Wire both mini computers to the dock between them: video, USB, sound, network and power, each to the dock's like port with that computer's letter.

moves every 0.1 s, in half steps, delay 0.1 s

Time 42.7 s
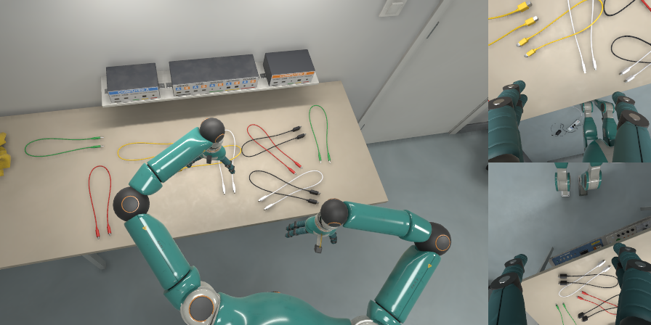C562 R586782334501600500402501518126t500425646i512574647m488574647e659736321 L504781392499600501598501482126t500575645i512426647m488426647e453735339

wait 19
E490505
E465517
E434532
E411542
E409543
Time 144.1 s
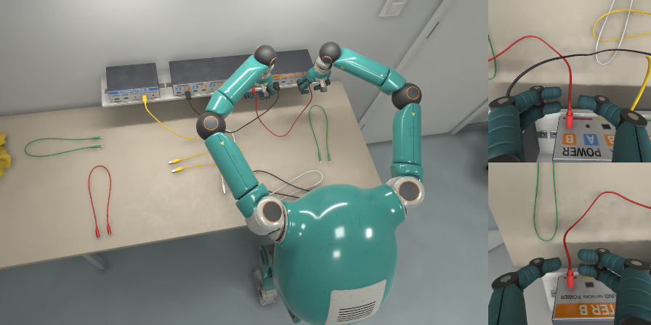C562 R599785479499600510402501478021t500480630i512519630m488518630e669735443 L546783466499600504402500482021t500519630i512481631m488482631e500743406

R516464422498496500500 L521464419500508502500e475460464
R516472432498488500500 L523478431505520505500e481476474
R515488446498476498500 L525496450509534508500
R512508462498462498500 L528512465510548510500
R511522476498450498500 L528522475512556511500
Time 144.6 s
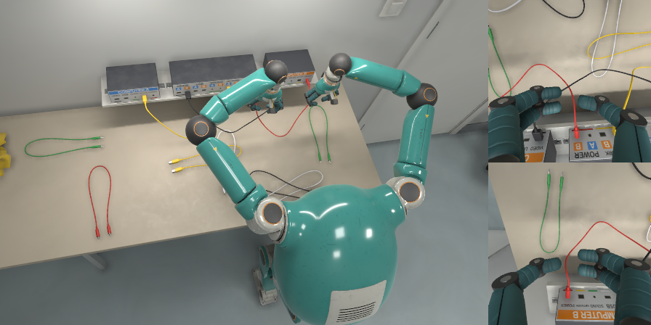C562 R603779461498600509406501465021t500480630i512519630m488518630e678732440 L552777448495599511400495502021t500519630i512481631m488482631e495737399

R512528482497446495500 L525526479512558511500
R512528484497444495500 L525524479510560510500
R510530484498444498500e516514501 L525524479508560510500
R512530484498444498500 L525526479506560509500
R514530482498444498500 L527526479506560509500
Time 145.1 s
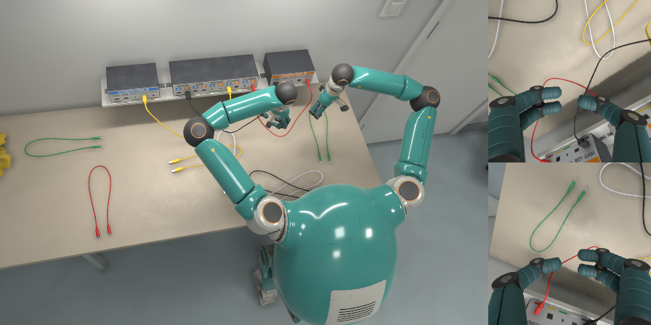C562 R606786456497600506436503423021t500480630i512519630m488518630e682736441 L559784443495597523418482554021t500519630i512481631m488482631e494740399

R512530482498442498500 L527528477506562511500
R512530482498442498500 L527530477502562511500e501510504
R512530482496444497500 L527528477500560510500
R512530480496444497500 L527528477500560510500
R512530480496444497500 L527528477498560512500
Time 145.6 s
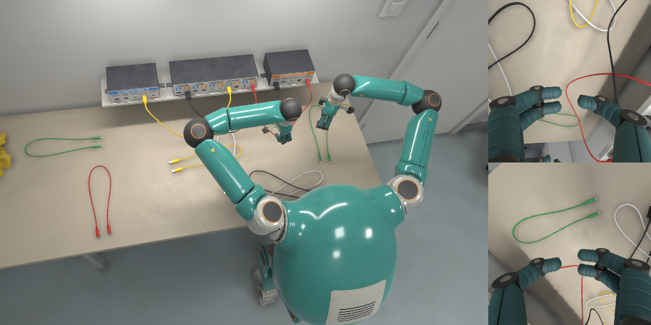C562 R610795451497600502486502401021t500480630i512519630m488518630e687743441 L566792436500596528464474589021t500519630i512481631m488482631e494744401

R510530482496444497500e508514502 L527530477496560511500
R510530482496444499500e508510500 L527530479494560511500
R512530482494444499500e510514500 L525528479492560511500
R512530482494444499500e510522502 L525526479490560510500
R512530482496442499500 L524524481488560508500
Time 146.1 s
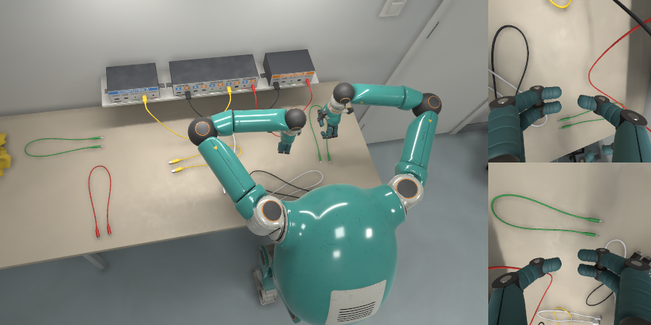C562 R612802446498600498533498406021t500480630i512519630m488518630e689746441 L573799431503597522515477596021t500519630i512481631m488482631e497747405

R510530484496442499500 L522522482488560508500
R510528484494444499500 L522522484486562507500
R510528484492444500500 L521520486487560505500e519512516
R510528484492444500500 L522520484487560505500
R510528484494444501500 L520518484485560505500
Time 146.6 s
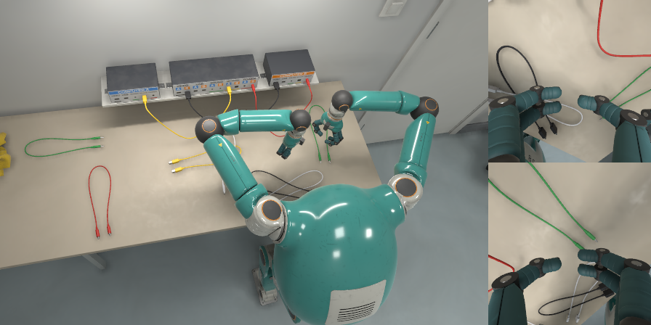C562 R616811441502600491581493441021t500480630i512519630m488518630e690753442 L580806425505600506571492570021t500519630i512481631m488482631e504753411

R508528483493444503500 L519518486483560505500
R507528485491444502500 L519518486483560503500
R509526488491446502500e498512502 L521518486483558503500
R507524487491450502500 L519516486485552503500
R506518489494462501500 L515512489487540501500
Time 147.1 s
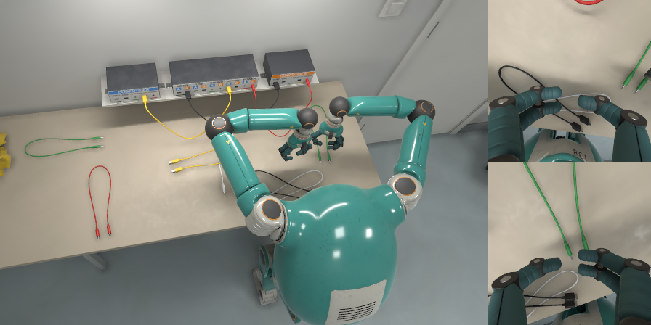C562 R618818437506599486599493490021t500480630i512519630m488518630e690758443 L585811421499599489598504522021t500519630i512481631m488482631e513758417

R504512493498476502500 L509508494491524502500
R501506496 L505504497496512501500
R500502500500498500500
hold
hold
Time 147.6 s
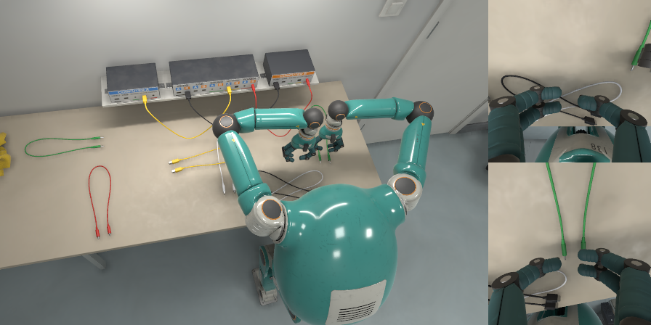C562 R619821435507599485600493505021t500480630i512519630m488518630e690759443 L587813419495599484600506505021t500519630i512481631m488482631e515760418

R496512497500498500500
R493524496
R491538496498498500500
R491546496
R494544499
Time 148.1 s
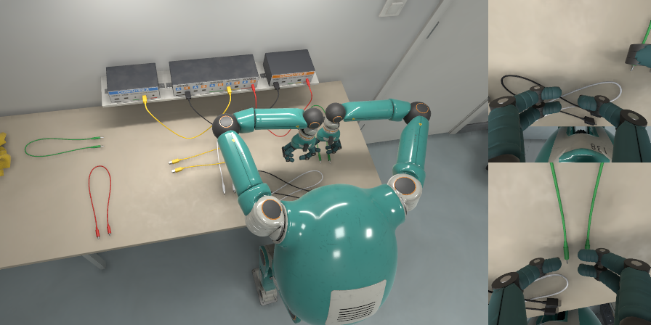C562 R617827434508598484600493507021t500480630i512519630m488518630e687764444 L587813419496599484600505506021t500519630i512481631m488482631e515760418

R498536500
R500524500
R500514500
hold
R500502500
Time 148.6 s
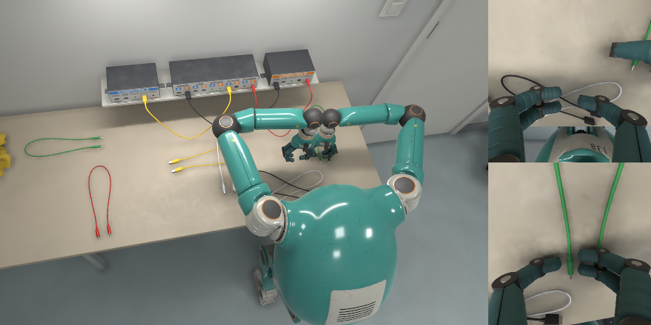C562 R616834434508598484600493507021t500480629i512519630m488518630e687767444 L587813419496599484600505506021t500519630i512481631m488482631e515760418

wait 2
R500500500t500504500i500495500m500495500
R500498500
Rt500504500i500495500m500495500
R500498500t500503500i500495500m500495500
Rt500503500i500495500m500495500
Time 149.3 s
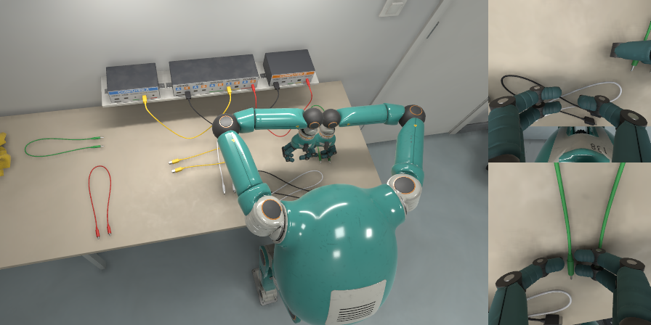C562 R616834434508598484600493507012t500485629i512514630m488513630e687767444 L587813419496599484600505506021t500519630i512481631m488482631e515760418

Rt500503500i500495500m500495500
Rt500504500i500495500m500495500
Rt500504500i500495500m500495500
Rt500499500i500498500m500499500
Rt500510494i500492496m500491495
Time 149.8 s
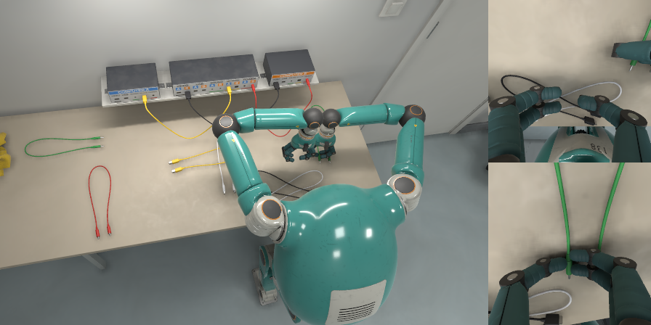C562 R616834434508598484600493507003t500488630i512508631m488508632e687767444 L587812419496599484600505506021t500519630i512481631m488482631e515760418

Rt500519486i500485490m500484489
Rt500525479i500480485m500478484
Ri500480485
Rt500525478
Ri500479485m500477484
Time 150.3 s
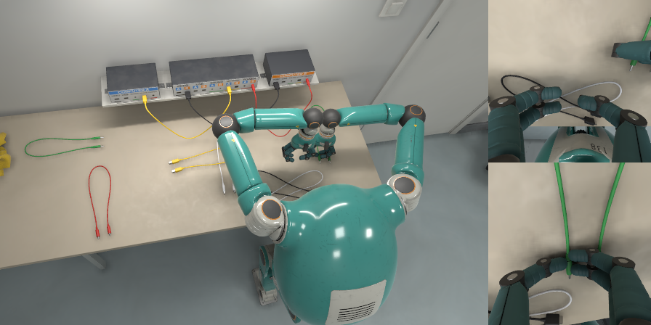C562 R616834434508598484600493507002t500489630i512507631m488508631e687767444 L587813419496599484600505506021t500519630i512481631m488482631e515760418

R498498500t500525478
R492494498
R480492500
R469494500
R467500499
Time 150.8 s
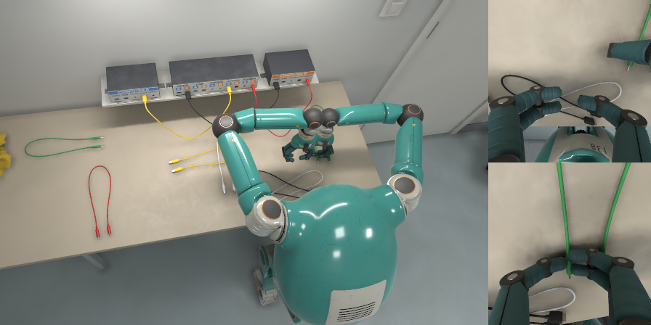C562 R612832434508598484600493507002t500489631i512506631m488508632e683767446 L587813419495599484600505506021t500519630i512481631m488482631e515760418

R472504498t500526477i500478484m500476483
R482506500
R490506500
R496504499
hold
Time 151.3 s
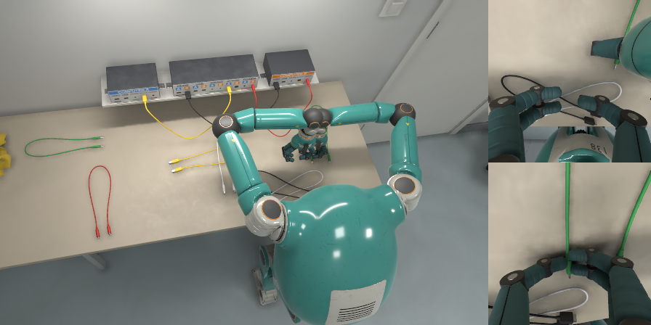C562 R608833434508598485600493507001t500489631i512506632m488508632e679768447 L587812419496599484600505506021t500519630i512481631m488482631e515760418

hold
Rt500525480i500481485m500478485
Rt500513490i500492492m500490492
Rt500498498i500506497m500504497
Rt500493499i500511499m500509499
Rt500492499i500511500m500510499
Rm500507501
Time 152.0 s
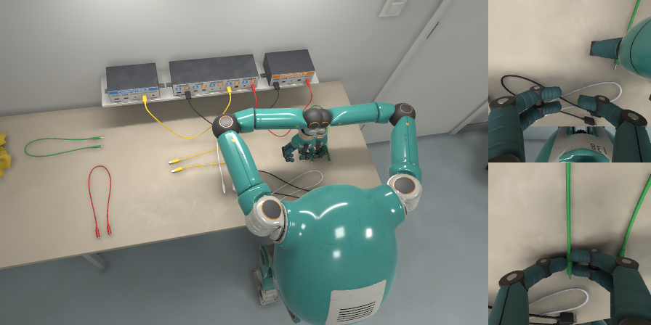C562 R608834434508598484600493507011t500485629i512513630m488513630e679768447 L587813419496599484600505506021t500519630i512481631m488482631e515760418

Rt500498500i500503500m500503500
hold
hold
Rm500499500
R500494500
R500482500
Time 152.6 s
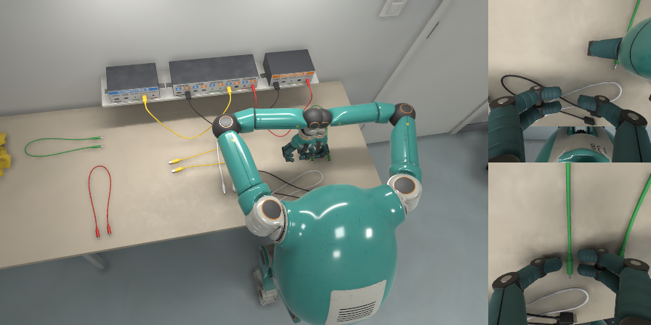C562 R608833434508598484600493507019t500481629i512518630m488517630e679768447 L587813419496599484600505506021t500519630i512481631m488482631e515760418

R510470500e511474498
R528460502
R551458502
R571464505500498502500
R573472505
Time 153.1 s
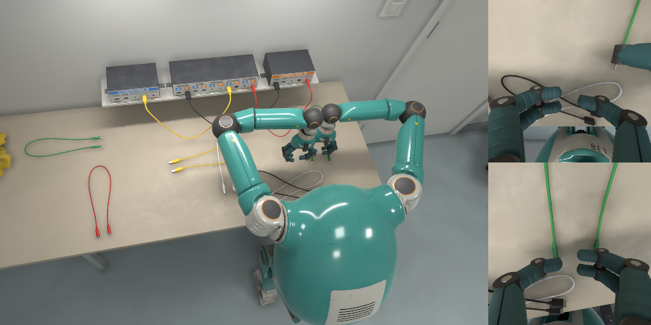C562 R618823435507599485600494508019t500481630i512518630m488517630e690761443 L587813419496599484600505506021t500519630i512481631m488482631e515760418

R558480504500500502500
R536486503
hold
hold
R500500500
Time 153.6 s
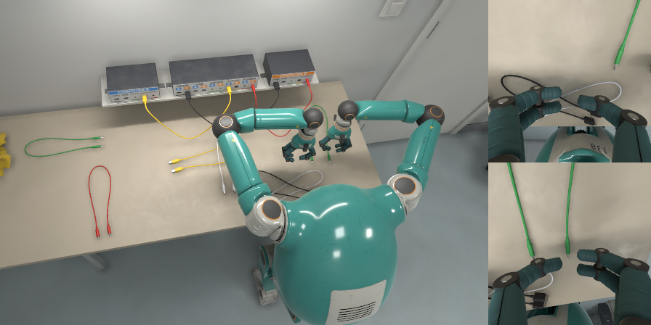C562 R627820435506599485600495508019t500481630i512518630m488517630e699759439 L587813419496599484600505506021t500519630i512481631m488482631e515760418

hold
R500508500
R498520500
R498534500
R500546500
R500548498
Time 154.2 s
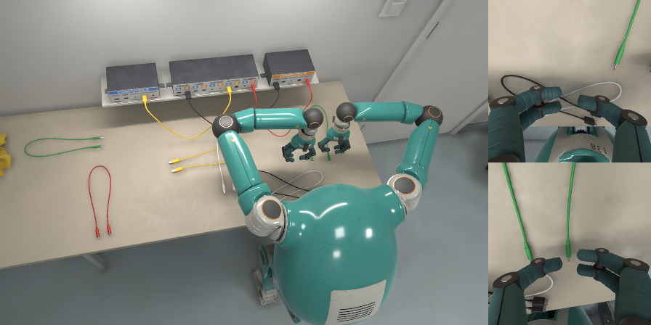C562 R627826435506599485600495508019t500481630i512518630m488517630e698763440 L587813419496599484600505506021t500519630i512481631m488482631e515760418

R498542500
R500530500
R500518500
R500510500
hold
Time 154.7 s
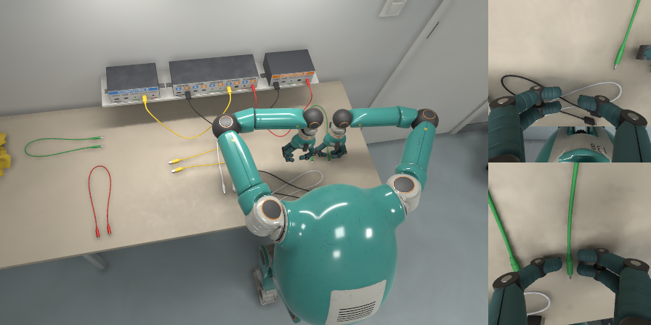C562 R627834435506599485600495508019t500481629i512518630m488517630e698766440 L587813419496599484600505506021t500519630i512481631m488482631e515760418

Ri500499501
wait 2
R500500500t500504500i500496501m500495500
R500498500
Rt500504500i500496500m500495500
Rt500503500i500495500m500495500
Rt500503500i500495500m500495500
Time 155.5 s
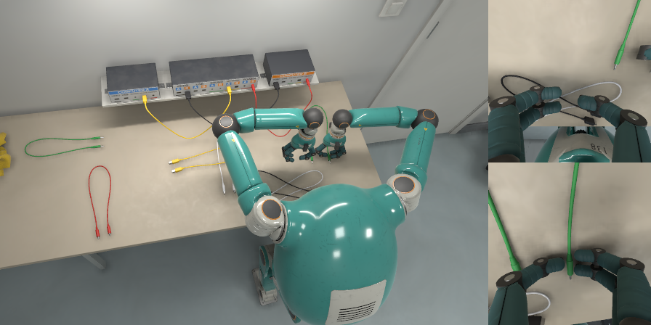C562 R627834435506599485600495508010t500486629i512513630m488512630e698766440 L587813419496599484600505506021t500519630i512481631m488482631e515760418

Rt500503500i500495500m500495500
Rt500504500i500495500m500495500
Rt500499500i500495500m500501500
Rt500509494i500493496m500492495
Rt500515489i500488492m500487491
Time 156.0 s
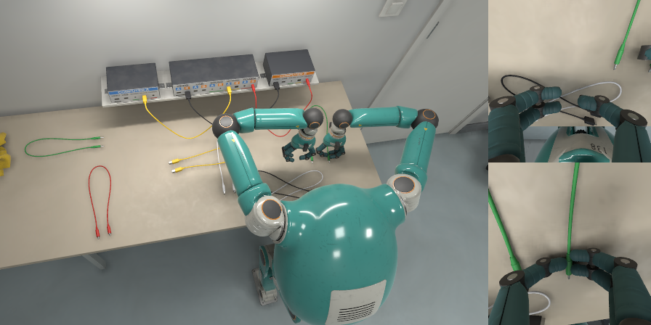C562 R627834435506599485600495508003t500488630i512507631m488509631e698766440 L587812419496599484600505506021t500519630i512481631m488482631e515760418

Rt500514491i500490493m500488493
Rt500514491m500487493
Rt500515490i500490493
Ri500489493m500486492
hold
Rt500516489i500488493m500485492
hold
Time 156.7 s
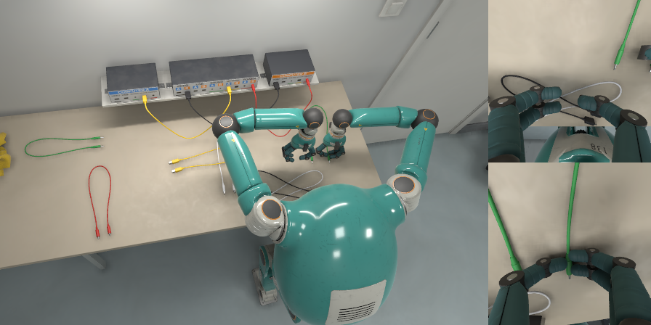C562 R626834435506599485600495508002t500488630i512507630m488509631e698766440 L587813419496599484600505506021t500519630i512481631m488482631e515760418

Rt500517488i500487492m500484491
hold
Rt500518487i500486491m500483490
hold
Rt500519486i500485490m500483489 L502500498
R500496500e496490501 L508502493t500498499i500502499m500502499
R500488500t500520485i500485489m500482488 L519506488t500500499i500501500m500501500
R502468500 L535510479t500497499i500502499m500502499
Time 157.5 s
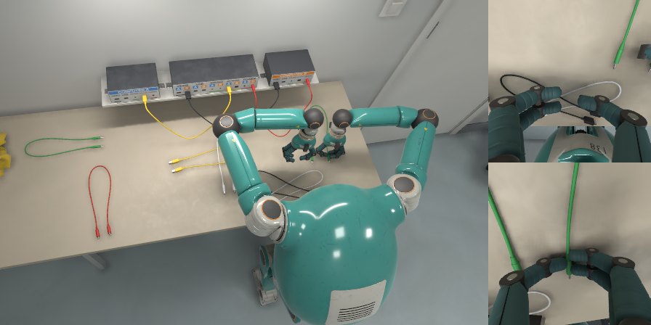C562 R626834435506599485600495508002t500488630i512507631m488508631e698765440 L588813419496599484600505506020t500519629i512482630m488482631e516760418

R505454503t500521484i500484489m500481488 L550514478t500500501i500500501m500500501
R518446510 L556518495m500500501
R534444521t500522483i500483488m500480487 L556520518500502500500
R556454536 L545518540
R574464548t500523482i500482487m500479486 L535516556
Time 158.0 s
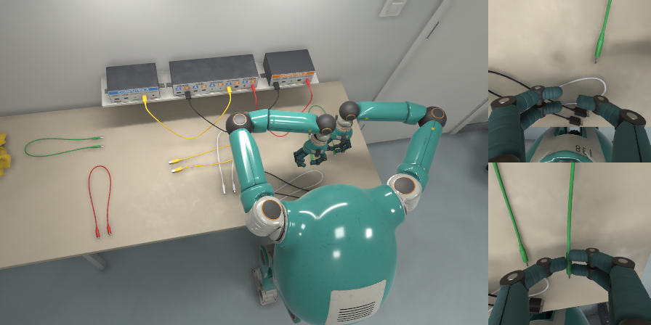C562 R632820439506599485600495508002t500489630i512507631m488508632e705757436 L602817418495599484600506505019t500518630i512482631m488483631e531763423

R579470551 L525514565
R574472548t500523480i500481486m500478485 L518510561
R556480536 L513508548
R536486524t500524479i500480485m500477484 L508504532
R516494512 L503502515
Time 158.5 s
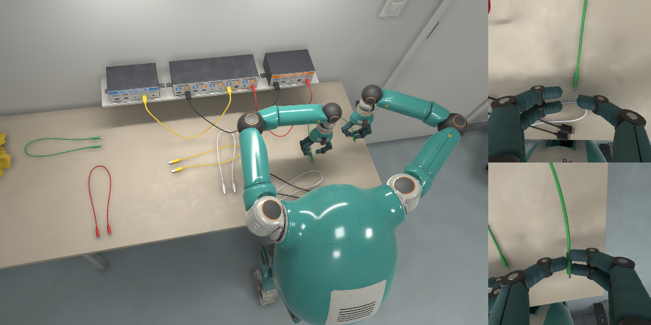C562 R650813450506599485600495507002t500489631i512507631m488509632e715754428 L607820432495598483600506505019t500518630i512482631m488483631e537764424

hold
R500500500t500525477i500479484m500476482
hold
L500502500
L502512500500502500500
L504524499500504498500
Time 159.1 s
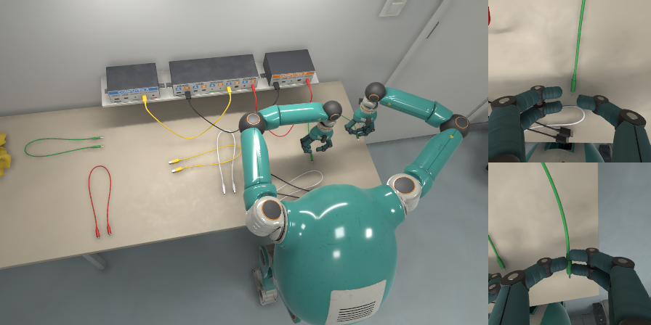C562 R652812452506599485600495507001t500489631i512507631m488509632e716754427 L608820434495599484600506505019t500518630i512482631m488483631e538765424

L506536499500504498500e504514501
Re498492500 L504544499500504500500
L502542500
L502534500
L500524500
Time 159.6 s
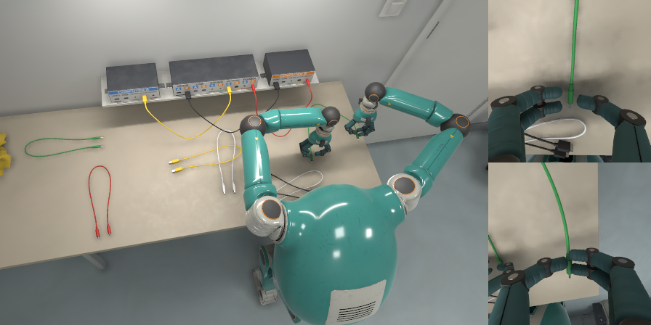C562 R652812452506599485600495508001t500489631i512507631m488509632e716752427 L609830434495599484600505501019t500518630i512482631m488483631e539769424

L500512500
L500504500
Lm500500499
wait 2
L500500500t500495500i500505500m500505500
L500498500
Li500505500m500505500
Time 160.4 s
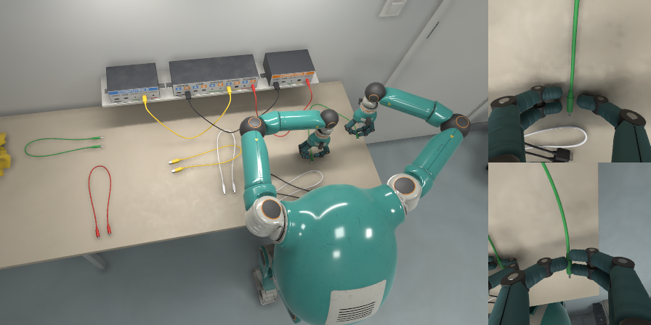C562 R652812452506599485600495508001t500489631i512507631m488509632e716753427 L609833434495599484600505502014t500516630i512485630m488485631e539771424

Lt500496500i500505500m500505500
R500500500 Li500505500m500505500
Lt500496499i500505500m500505500
Lt500499499i500505500m500502500
Lt500496497i500503498m500504498
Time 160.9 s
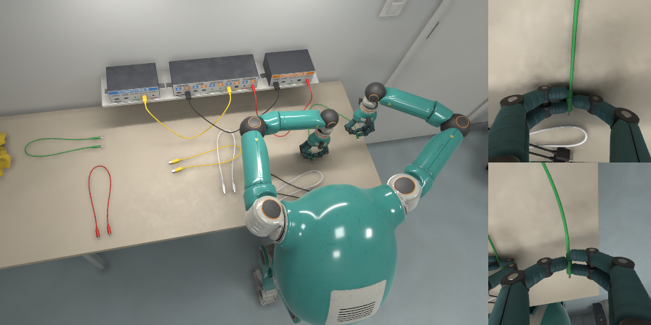C562 R652812452506599485600495508001t500489631i512507631m488509632e716753427 L609833434495599484600505501004t500511630i512491631m488491631e539771424

Lt500486490i500511493m500512492
Lt500484489i500513492m500514491
Lt500483488i500513492m500515491
hold
Lt500482487i500514491m500516490
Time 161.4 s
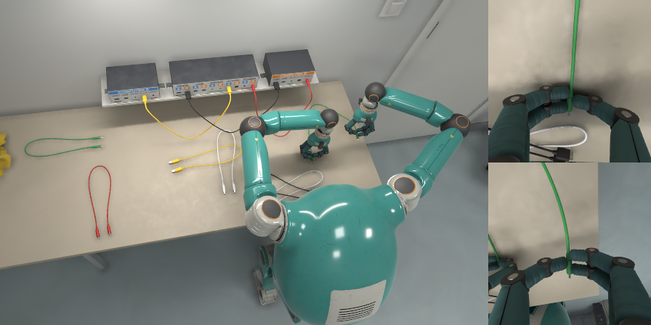C562 R652812452506599485600495508001t500489631i512507631m488509632e716753427 L609833434495599484600505501002t500511630i512492631m488491631e539771424

hold
R500498502 L500498500t500481486m500517490
R493486505498500502500 L500492500t500481485i500515490m500517489
R486470509491500504500 L500484500
R474448517484506507500 L500464500t500480484i500516489m500519488
R463434523480518510500 L498446502500496500500
R455440521476532509500 L491434504500482500500
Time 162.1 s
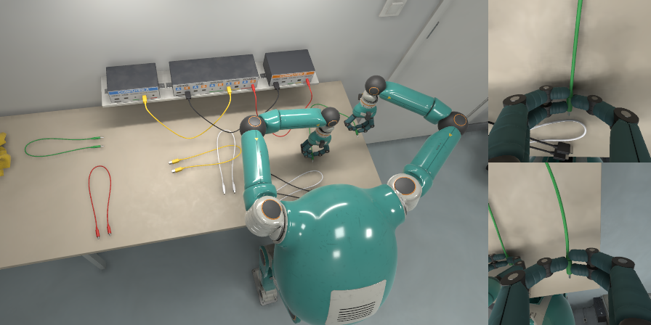C562 R647804454502597476600499504001t500489631i512507631m488509632e710751431 L609827434495599484600505502002t500511630i512492631m488491631e539766424

R450454516474542509500 L485430505500468500500t500479483i500517488m500520487
R447470509474548507500 L478434506500454500500
R448482505476552505500 L472438508498444500500t500478482i500518488
R453488502477552503500 L469438510498438500500
R456490503478552499500e491498506 L470440508498438500500t500477481i500519487m500521486e477482495
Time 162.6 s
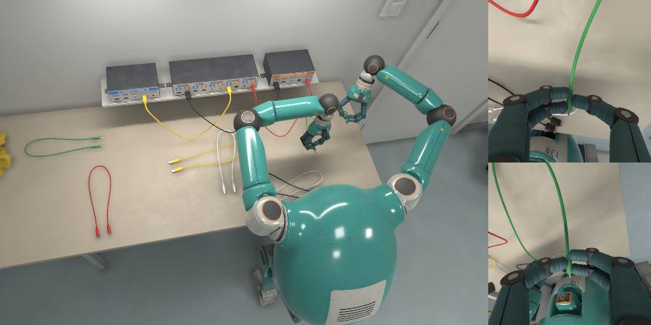C562 R634794457483590459594502466001t500489631i512507631m488509632e704752435 L604811436501599484594505535002t500511630i512492631m488491632e532759423

R459490502476552497500e491494504 L468444508498438500500e458468485
R459488502477552495500 L460452508496438499500t500476480i500520486m500522485e449458479
R459490500479552494500 L451462508496438501500
R461490500479552492500 L442474506496438501500t500475479i500521485m500523484
R464490499480552488500 L436482505496438499500
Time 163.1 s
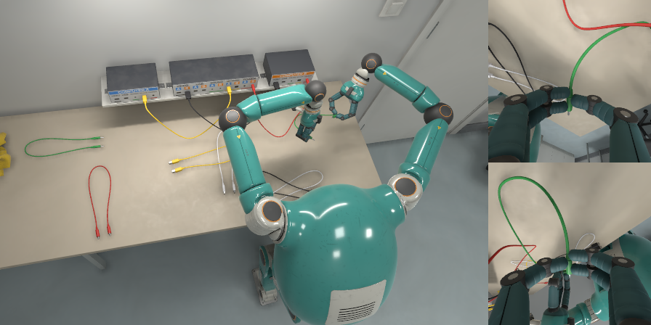C562 R621791457462580454563486424001t500489631i512507631m488509632e702751437 L592796438512598486553506584002t500510631i512492631m488491632e515750416

R464490499481552486500 L434486505494438499500t500474477i500522484m500524483
R465490499481552484500 L432488504494438499500
R467490499483552484500 L431488506494438499500
R467490499485552483500 L432486504494440499500
R467492499488552479500 L432486504494440499500
